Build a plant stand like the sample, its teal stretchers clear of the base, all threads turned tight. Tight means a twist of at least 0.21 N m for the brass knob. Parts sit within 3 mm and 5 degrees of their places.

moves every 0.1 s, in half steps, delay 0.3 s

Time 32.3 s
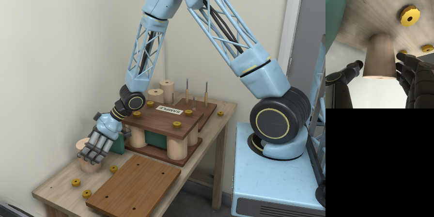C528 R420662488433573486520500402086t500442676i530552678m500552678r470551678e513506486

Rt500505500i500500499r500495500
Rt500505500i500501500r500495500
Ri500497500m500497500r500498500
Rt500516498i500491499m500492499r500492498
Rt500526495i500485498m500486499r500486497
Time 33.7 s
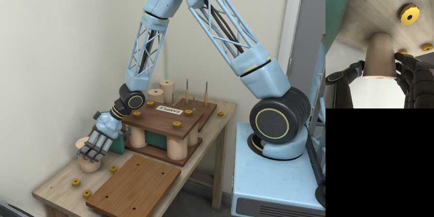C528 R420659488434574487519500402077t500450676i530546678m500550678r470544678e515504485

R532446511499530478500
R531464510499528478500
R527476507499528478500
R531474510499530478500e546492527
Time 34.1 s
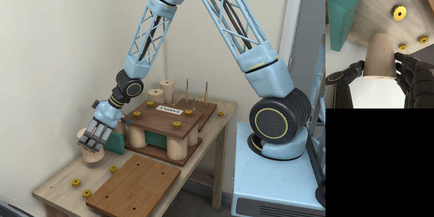C528 R426647491443582499501499400077t500450676i530546678m500550678r470544678e527495480

R544474504495536471500e541492522
R556476497490544464500e532494516
R564480490487548459500
R566484482484550456500
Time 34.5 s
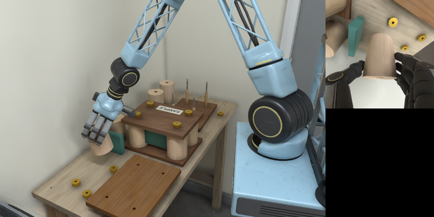C528 R434642492460591508477499403077t500450676i530546678m500550678r470544678e536492484

R566488471478548458500e495506507
R565494464473548458500
R562500455469546458500
R558504448465544460500
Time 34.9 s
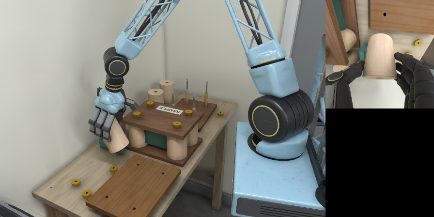C528 R446640489487599507448499414077t500450676i530546678m500550678r470544678e539491485

R552510442462544462500
R547512438458542464500
R537520432453540467500
R531526431451540471500
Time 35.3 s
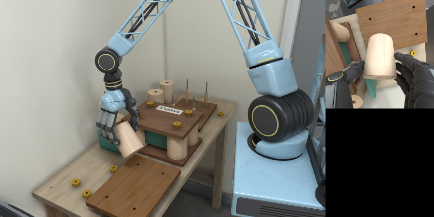C528 R460641477515597480421500438077t500450676i530546678m500550678r470544678e536496492

R523536433450538474500
R518542439450532478500
R511550452459524485500
R506552466472518491500
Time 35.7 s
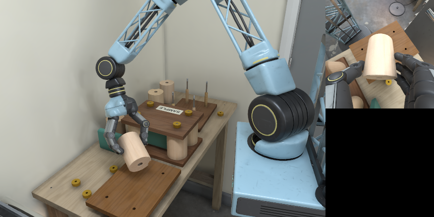C528 R466645464523584450409500459077t500450676i530546678m500550678r470544678e533507506

R502550480484510496500
R499542491
R500528500
R500516500
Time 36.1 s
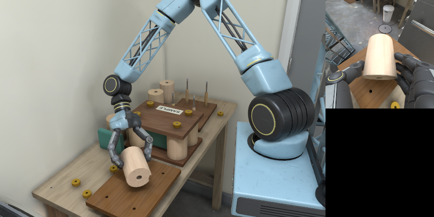C528 R467655456521569431404500471077t500450676i530546678m500550678r470544678e529522520

hold
hold
hold
hold
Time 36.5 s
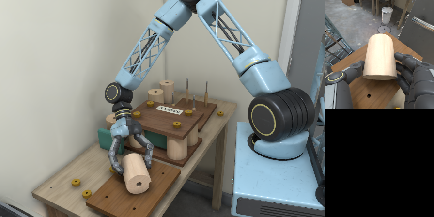C528 R467659456521568430404500471077t500450676i530546678m500550678r470544678e527525522

R500502500e504508507
R502506499
R503508501
R500510500
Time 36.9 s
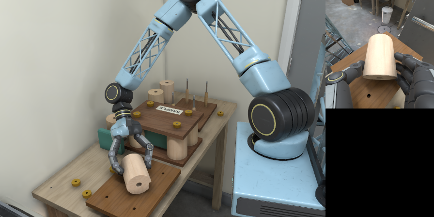C528 R467660456521569430404500471077t500450676i530546678m500550678r470544678e527526523

R500512500
R500496500
hold
hold
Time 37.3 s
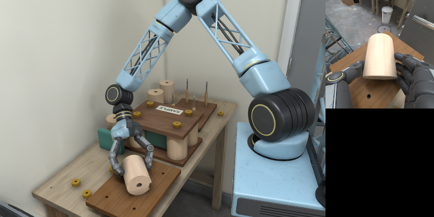C528 R467661456521568430404500471077t500450676i530546678m500550678r470544678e527528524

hold
hold
hold
Rt500517498i500491499m500491499r500491499
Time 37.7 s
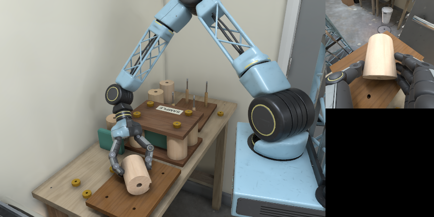C528 R468660456521568430404500471078t500449676i530546678m500551678r470544678e527527524

R500498500t500502500i500499500m500499500r500499500
Rt500499500i500501500m500501500r500501500
hold
Rt500499500i500501500m500501500r500501500
Ri500501500m500501500r500501500
Rt500496500i500505500m500505500r500504500
Rt500492500i500509500m500508500r500512500
R501500497505500501500t500489500i500512500m500510500r500517499
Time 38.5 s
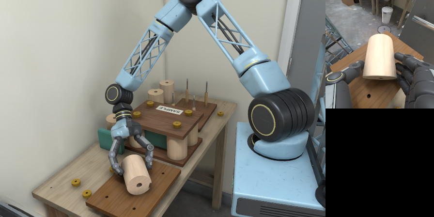C528 R468660456521568430404500471082t500446676i530547678m500552678r470547678e527527523

R501500495514500504500t500489500i500512500m500511500r500515500
R502498492525500506500t500493500m500507500r500508500
R505498488537500511500i500505500m500503500
R505496485548500514500t500499500m500499500e505410405
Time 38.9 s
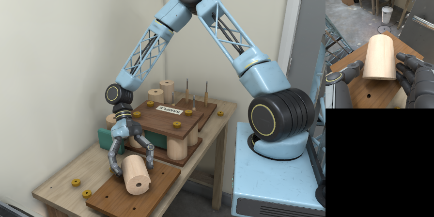C528 R468660456520571433404500471101t500438676i530559678m500562678r470561678e527524521

R506496483555500514500e506410395
R505496485555500514500e503418390
R505498485550500515500e498426381
R504498486545500513500e493440386
